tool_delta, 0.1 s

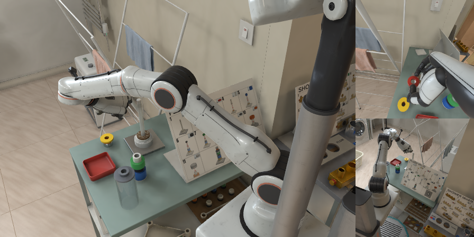R -286 837 1116, -15 88 45, 94 -1 33, 20, tips 24 36 155, 24 91 157, 9 64 89, -14 60 80, -31 60 72. Base. Camera 1035, -2 62 78, 100 3 0

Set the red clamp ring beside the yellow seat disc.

R474499550502499499485t501508498i501492497m500500500r500500500l501500500 B500500500
